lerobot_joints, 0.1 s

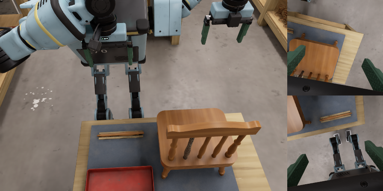R joints 142 2 -65 92 -66 113 -81, 364 39 441, 0 0 -100, 0 -100 0, 110. L joints 57 132 1 118 139 -96 22, 291 405 449, 0 0 -100, 0 100 0, 110. Torso joints 355. Base. Camera 871 116 921, -61 3 -79, 6 100 -1
{"right_j1.pos": 141.7, "right_j2.pos": 2.3, "right_j3.pos": -65.0, "right_j4.pos": 91.9, "right_j5.pos": -66.3, "right_j6.pos": 113.2, "right_j7.pos": -80.8, "right_grip.pos": 100, "left_j1.pos": 56.9, "left_j2.pos": 132.2, "left_j3.pos": 1.2, "left_j4.pos": 118.5, "left_j5.pos": 138.7, "left_j6.pos": -96.4, "left_j7.pos": 21.6, "left_grip.pos": 100, "t1.pos": 355.0, "forward.pos": 0.0, "left.pos": 0.0, "turn_left.pos": 0.0}

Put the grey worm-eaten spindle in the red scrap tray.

{"right_j1.pos": 141.7, "right_j2.pos": 2.3, "right_j3.pos": -65.1, "right_j4.pos": 91.8, "right_j5.pos": -66.3, "right_j6.pos": 113.3, "right_j7.pos": -80.9, "right_grip.pos": 100, "left_j1.pos": 56.8, "left_j2.pos": 132.2, "left_j3.pos": 1.1, "left_j4.pos": 118.4, "left_j5.pos": 138.6, "left_j6.pos": -96.4, "left_j7.pos": 21.5, "left_grip.pos": 100, "t1.pos": 355.0, "forward.pos": -0.8, "left.pos": 31.7, "turn_left.pos": 1.3}
